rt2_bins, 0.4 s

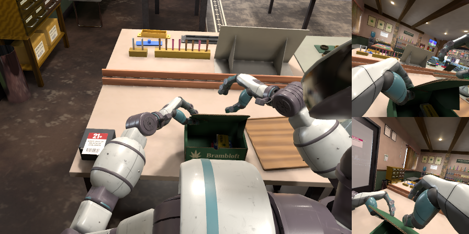R 723 66 1047, 26 52 -81, 87 23 43, 53, tips 22 21 153, 30 94 155, 6 95 155. L 752 169 931, 16 -81 -57, -96 1 -28, 5, tips 19 -42 153, 27 -63 153, 7 -73 156. Base. Camera -138 244 1686, 76 0 -65, 2 -100 3

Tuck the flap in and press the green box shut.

0 120 148 134 126 128 126 142 128 128 128 128 128 128 128 128 128 128 128 128 128 128 128 255 128 128 128 128 128 128 128 128 128 128 128 128
